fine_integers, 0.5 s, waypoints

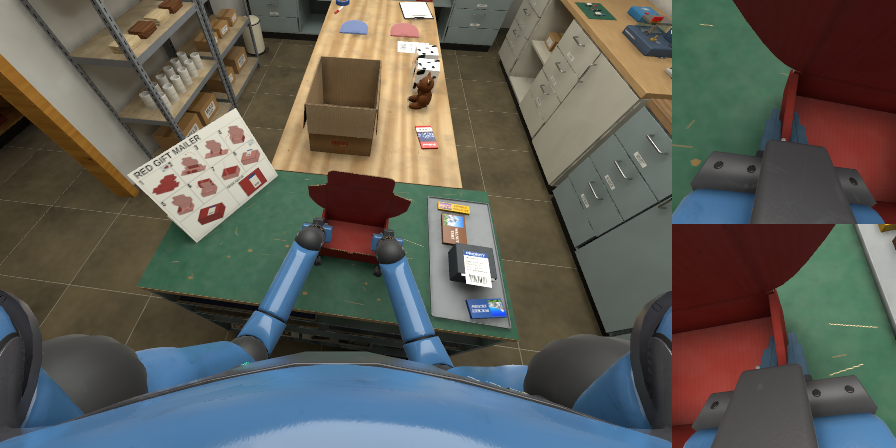R 544 -173 43, 65 -11 -75, -17 -98 0, 13. L 586 48 49, 66 -11 -74, -17 -99 0, 13. Base. Head 0 58. Camera 99 -1 849, 53 0 -85, 0 -100 0
54433,-17257,4338,28769,-2533,10830,1329,58599,4836,4942,28647,-2481,11095,1336,0,0,0,4,10129

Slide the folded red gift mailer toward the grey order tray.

54495,-17073,4367,28688,-2536,10819,442,58581,4715,5067,28577,-2423,11013,10,-702,-7660,342,9,10127
